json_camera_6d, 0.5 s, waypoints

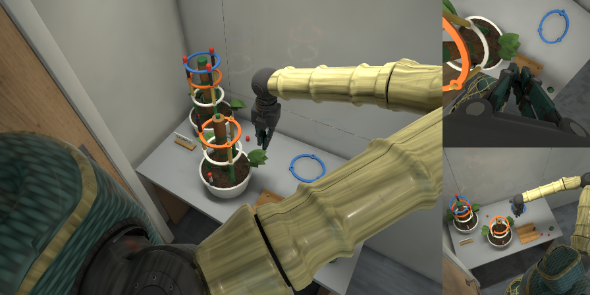R 149 -32 923, 10 63 77, 91 26 -33, 11. Base. Camera 1051, -10 -63 -77
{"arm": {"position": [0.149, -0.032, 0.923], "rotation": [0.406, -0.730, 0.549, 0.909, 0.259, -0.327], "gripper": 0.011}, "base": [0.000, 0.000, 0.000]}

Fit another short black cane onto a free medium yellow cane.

{"arm": {"position": [0.047, -0.155, 0.929], "rotation": [0.405, -0.731, 0.549, 0.909, 0.260, -0.326], "gripper": 0.000}, "base": [0.000, 0.000, 0.000]}
